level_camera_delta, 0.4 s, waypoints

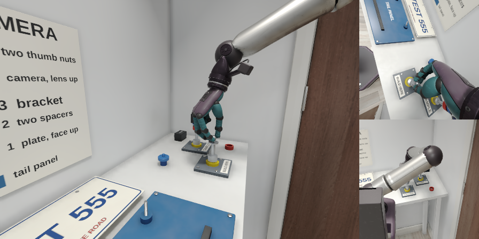R 102 157 478, 31 95 8, -91 32 -27, 8, tips 15 35 124, 24 57 126, 7 59 125, -9 41 57, -21 39 52. Base. Camera 259, 0 22 98, 100 -1 0

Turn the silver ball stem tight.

R499498504501608501492t503517494i498490496m499492496r499502499l500501499 B500500500
